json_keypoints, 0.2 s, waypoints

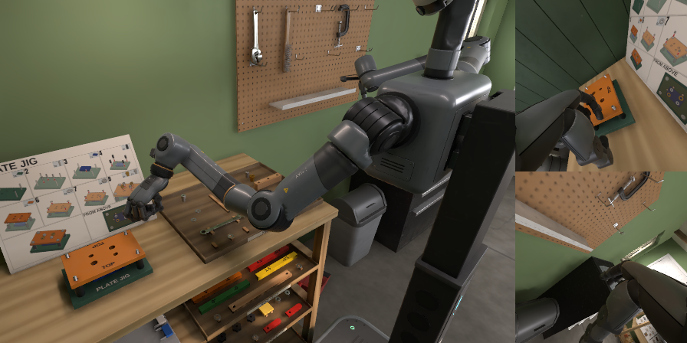R 474 -470 296, -5 -36 -93, 49 -82 29, 96, tips 17 -13 122, 29 106 123, 6 107 125, -18 107 121. L 532 560 114, -1 1 -100, 15 -99 -2, 17, tips 17 -22 108, 26 -67 109, 6 -44 75, -13 -40 67. Base. Camera -226 828 687, 64 -59 -49, -67 -74 1
{"right": {"points": [480.4, -426.8, 407.5, 445.6, -422.5, 279.0, 502.7, -517.7, 312.6], "thumb": [16.9, -12.8, 121.9], "index": [29.1, 106.0, 123.5], "middle": [5.6, 107.0, 124.6], "ring": [-18.0, 106.8, 121.1]}, "left": {"points": [533.7, 558.4, 233.5, 534.9, 541.9, 113.2, 529.5, 578.2, 113.8], "thumb": [17.4, -22.3, 107.9], "index": [25.8, -67.1, 109.2], "middle": [5.6, -43.8, 74.8], "ring": [-13.1, -40.0, 66.6]}, "base": [0.0, 0.0, 0.000]}

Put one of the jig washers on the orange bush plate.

{"right": {"points": [480.3, -426.8, 407.9, 445.6, -422.5, 279.3, 502.8, -517.7, 313.0], "thumb": [16.8, -12.7, 121.9], "index": [29.1, 105.9, 123.5]}, "left": {"points": [539.5, 523.8, 231.4, 537.9, 507.5, 111.3, 538.2, 541.9, 111.5], "thumb": [17.4, -24.3, 107.9], "index": [26.1, -65.2, 108.9], "middle": [5.6, -43.8, 74.9], "ring": [-13.3, -40.0, 66.7]}, "base": [0.0, 0.1, 0.000]}
